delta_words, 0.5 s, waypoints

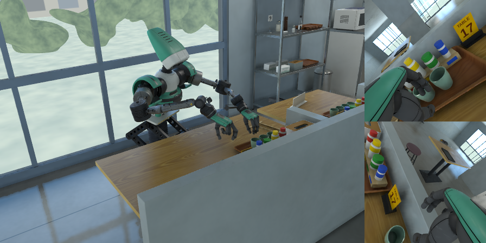R 180 718 1468, 9 100 -3, 95 -10 -28, 51, tips 15 14 125, 24 80 126, 6 80 125, -10 40 66, -22 39 60. L 373 842 1779, 17 95 -26, -49 31 81, 25, tips 15 -27 124, 24 -67 125, 7 -67 125, -10 -42 59, -22 -40 53. Base. Camera 913, -2 39 92, 100 6 0

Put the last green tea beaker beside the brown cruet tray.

R left 1 down 103 cw 9 open 19t500491500i500509500m500509500r500500500l500500500 L right 5 up 96 away 61 tipaway 0 open 44t500523500i500478500m500478500r500501506l500501506 B500500500
